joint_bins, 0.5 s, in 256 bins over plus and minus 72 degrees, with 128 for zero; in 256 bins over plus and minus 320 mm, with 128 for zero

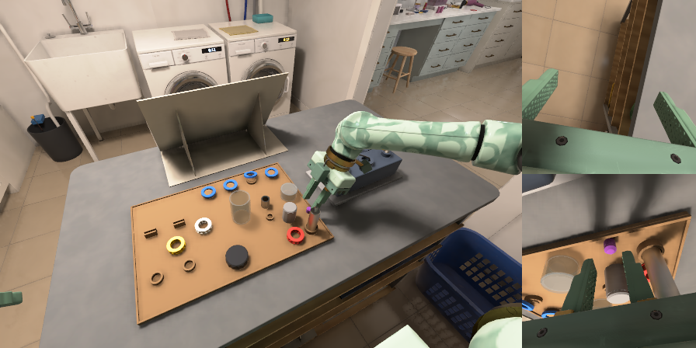R joints 78 70 -86 101 121 -76 138, 459 -321 50, 1 38 -93, -100 3 0, 31. L joints 28 67 -26 121 80 -92 67, 476 363 80, 42 0 -91, 0 -100 0, 110. Torso joints 287. Base. Head -25 44. Camera 161 -35 526, 65 -30 -70, -42 -91 0

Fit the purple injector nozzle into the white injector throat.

123 127 127 126 124 134 124 71 128 128 128 128 128 128 128 255 128 128 128 128 128 128
